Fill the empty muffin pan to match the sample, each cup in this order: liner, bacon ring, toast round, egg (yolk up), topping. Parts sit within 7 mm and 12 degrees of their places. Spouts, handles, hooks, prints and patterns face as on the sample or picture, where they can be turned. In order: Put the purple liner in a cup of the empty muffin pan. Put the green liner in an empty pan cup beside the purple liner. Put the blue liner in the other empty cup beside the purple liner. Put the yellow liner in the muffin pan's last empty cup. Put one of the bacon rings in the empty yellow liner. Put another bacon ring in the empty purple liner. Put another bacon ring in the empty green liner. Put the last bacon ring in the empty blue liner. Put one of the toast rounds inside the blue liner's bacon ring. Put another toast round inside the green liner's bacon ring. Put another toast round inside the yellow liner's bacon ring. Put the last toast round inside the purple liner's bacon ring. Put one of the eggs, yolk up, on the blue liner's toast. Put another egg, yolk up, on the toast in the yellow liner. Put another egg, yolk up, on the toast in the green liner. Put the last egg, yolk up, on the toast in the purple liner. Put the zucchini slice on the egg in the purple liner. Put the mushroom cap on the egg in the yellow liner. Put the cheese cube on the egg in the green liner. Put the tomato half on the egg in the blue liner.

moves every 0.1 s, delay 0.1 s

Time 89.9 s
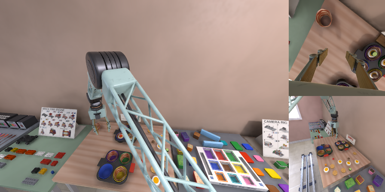C526 R404666413502600498595499532083e468517336

R462504535
R462505535
R464505534
R469504529
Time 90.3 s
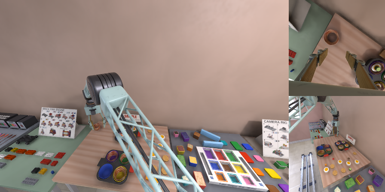C526 R388667428502600498595499532083e459538344

R474503524
R481503518
R488503512
R494501507
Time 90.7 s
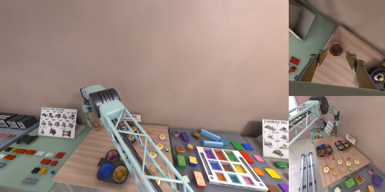C526 R378668437501600499595499532083e453558350

R497500504
hold
hold
hold
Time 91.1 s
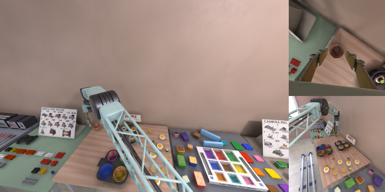C526 R377668439500600500595500532083e452561351

R499504500
R499509500
R500511500
R500510500
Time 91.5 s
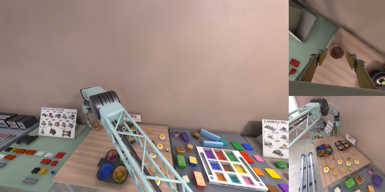C526 R377670439500600500595500532083e452562351

R500506501
R500503501
R500500500
hold
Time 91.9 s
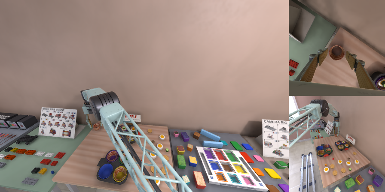C526 R377673439500600500595500532083e452563351

hold
hold
R500500500500500500486
hold
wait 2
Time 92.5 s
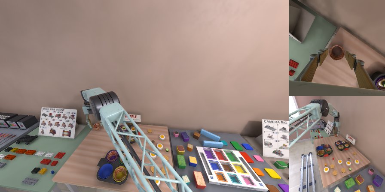C526 R377673439500600500595500532075e452563351

hold
hold
R501497499
R503494496
R506490490
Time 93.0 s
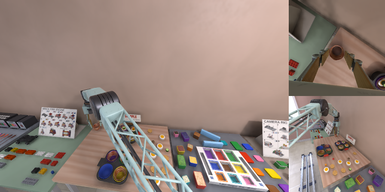C526 R377672438500600500595500532070e452562351

R510489482
R516488473
R521489465
R524490460499500500500
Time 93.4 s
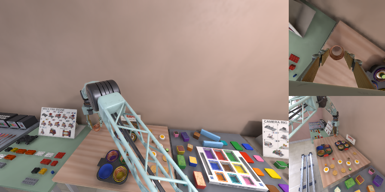C526 R381669431500600501595500532070e455546346

R526491456
R527492455
R527493454
R527494454
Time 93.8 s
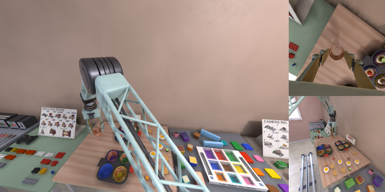C526 R394665410498600502595501532070e462522335

R526494454
R526493455
R527493455
R527494455
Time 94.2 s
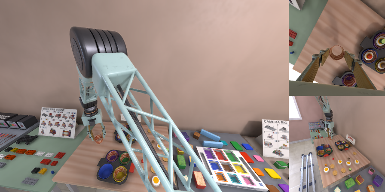C526 R406662390498600502595501532070e468504324

R526494455
R526494455
R527495455
R527496455
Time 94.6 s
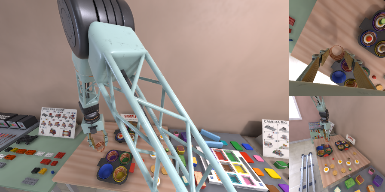C526 R418660370498600502595501532070e475491313

R526497455
R526498455
R525500457
R522501462
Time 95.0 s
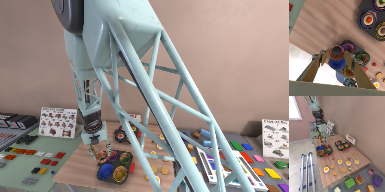C526 R428659353498600502595501532070e481480302

R518502469
R512502478
R508502485
R503501493
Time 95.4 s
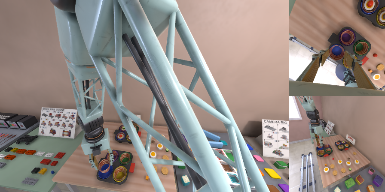C526 R437660338499600501595501532070e485475295

R501501498
R500500500
hold
hold
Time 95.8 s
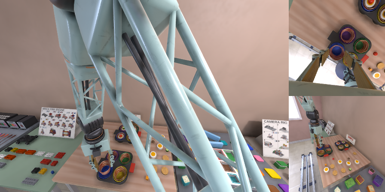C526 R438660336500600500595500532070e485475294

R500506500
R500511500
R500518501
R500521500
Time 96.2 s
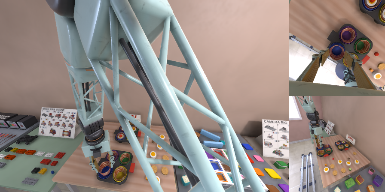C526 R438662336500600500595500532070e483476296

R500518500
R500512500
R500506500
hold
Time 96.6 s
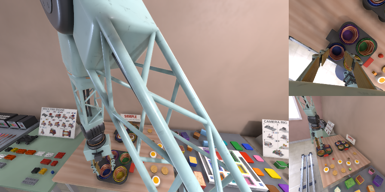C526 R438670336500600499595500532070e479481300

hold
hold
hold
R500500500500500500512
hold
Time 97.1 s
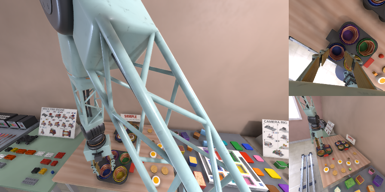C526 R438670336500600500595500532070e479481300

hold
hold
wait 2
R500496500
R500490500
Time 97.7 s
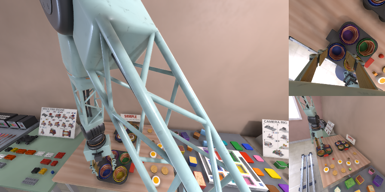C526 R438670336500600500595500532082e479481300

R500483500
R500479500
R500480500
R500485500
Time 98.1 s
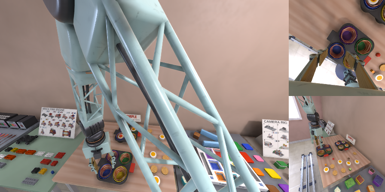C526 R438664336500600500595500532082e482477297

R500492500
R500497500
R500499500
hold
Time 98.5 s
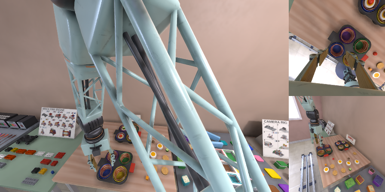C526 R438659336500600500595500532082e485475294

hold
B500499500
B500492500
B500480500
B500466500
